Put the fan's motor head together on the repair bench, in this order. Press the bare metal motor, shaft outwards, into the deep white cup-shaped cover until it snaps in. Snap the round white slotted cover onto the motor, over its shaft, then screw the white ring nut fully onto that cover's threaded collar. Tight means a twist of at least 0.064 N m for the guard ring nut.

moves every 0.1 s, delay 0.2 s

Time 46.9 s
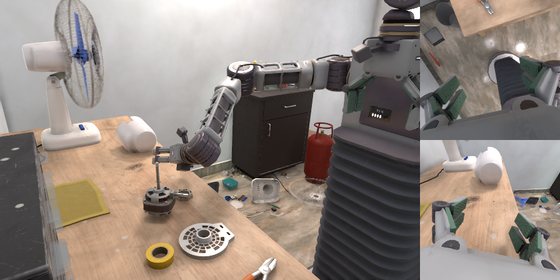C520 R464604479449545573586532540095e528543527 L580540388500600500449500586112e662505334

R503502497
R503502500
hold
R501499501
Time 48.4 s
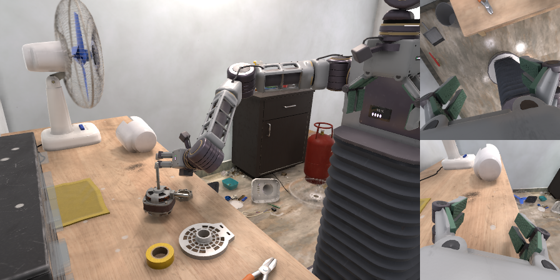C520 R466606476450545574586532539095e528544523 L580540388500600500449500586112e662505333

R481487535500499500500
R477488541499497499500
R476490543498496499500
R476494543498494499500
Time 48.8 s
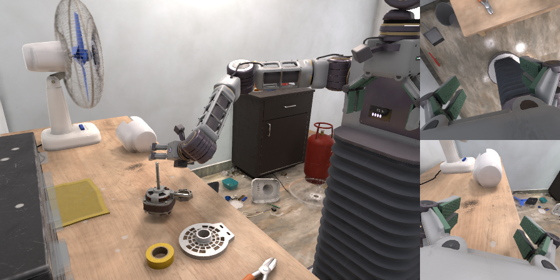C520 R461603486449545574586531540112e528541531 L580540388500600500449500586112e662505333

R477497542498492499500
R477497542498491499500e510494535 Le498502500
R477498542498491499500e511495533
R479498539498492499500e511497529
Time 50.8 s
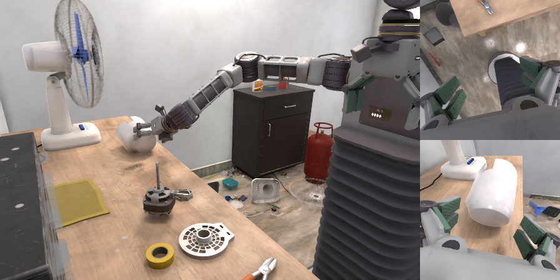C520 R437601527436553556576531557112e538538565 L580540388500600500449500586112e662505333

R494504506
R494503506
R495503505
R496502504
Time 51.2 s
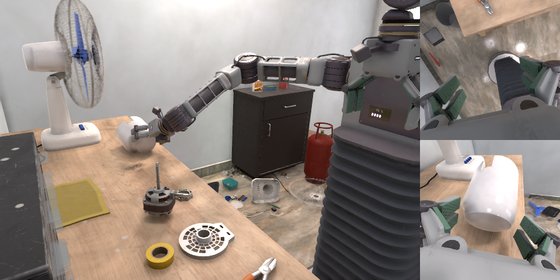C520 R434604530437553557577531556112e538539564 L580540388500600500449500586112e662505333

R498501503
hold
R501498500
R501498500500500500490
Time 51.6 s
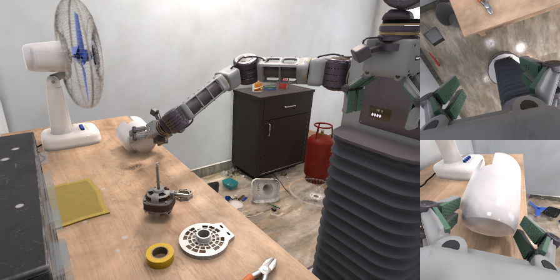C520 R432606532437553557577531556112e537539564 L580540388500600500449500586112e662505333

hold
hold
R502498500
hold
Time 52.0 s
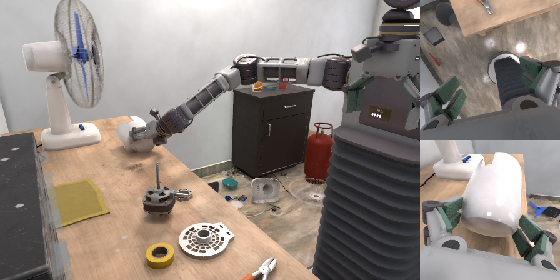C520 R431606532437553557577531556104e537539563 L580540388500600500449500586112e662505333

hold
R504497496499500500500
R507496491499501499500
R508496485499503499500
R508496481499506500500
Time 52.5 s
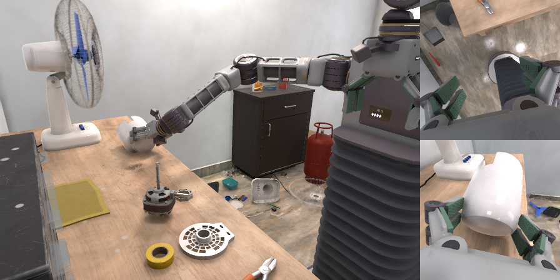C520 R432606531437553557577531556103e537539563 L580540388500600500449500586112e662505333

R509497478500508500500
R511498476500509500500e487500469
R511498475500510500500
R510497476500510500500
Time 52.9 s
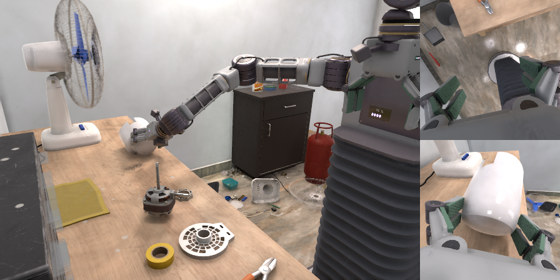C520 R435605524442554561581531550103e535539558 L580540388500600500449500586112e662505333

R510498478500510500500
R510498479501509500500
R510498479500509500500
R510498480500510500500
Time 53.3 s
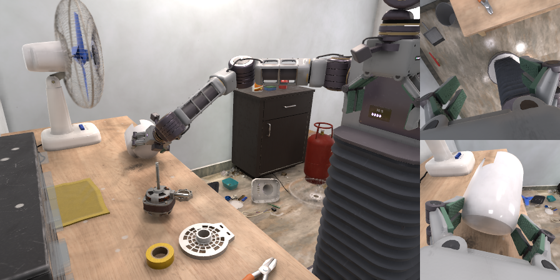C520 R438606514452554569588531537102e531540546 L580540388500600500449500586112e662505333

R508498483500509500500
R505498490
hold
hold
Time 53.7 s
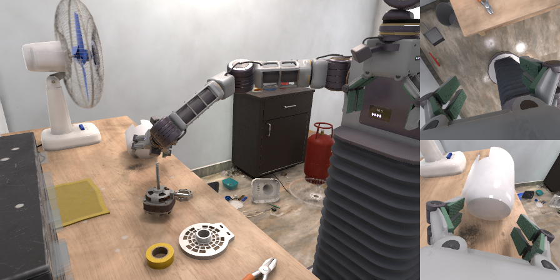C520 R442605506462554575592531525102e528542534 L580540388500600500449500586112e662505333

hold
R503489499500497499500
R504478499499493498500
R506465500498488496500
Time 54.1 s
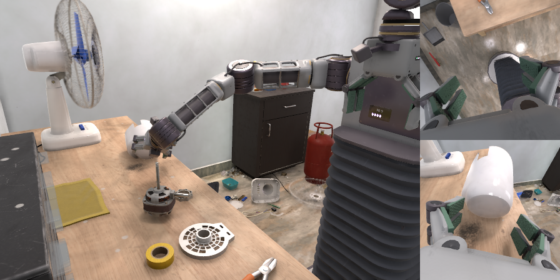C520 R442605505462554575592531524102e528542534 L580540388500600500449500586112e662505333

R508458503498483494460
R508460509497477492460
R507469515496473490460
R505478519496471489460
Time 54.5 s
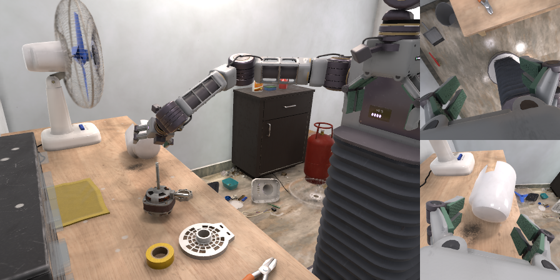C520 R444591505451559564587525543099e532534551 L580540388500600500449500586112e662505333

R504485520496471489462
R505488522496470489500
R505488522496470490500
R505487521496471490500
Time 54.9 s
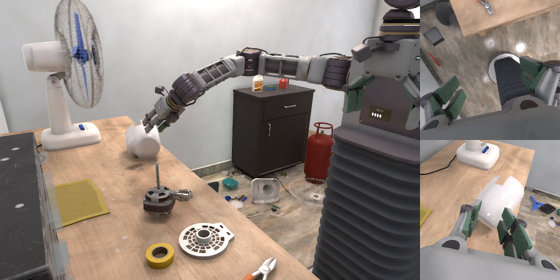C520 R446584512441569541569517571037e541532569 L580540388500600500449500586112e662505333

R506488520497472490500
R506488519497473491500
R505489518497474491500
R505490518496475491500
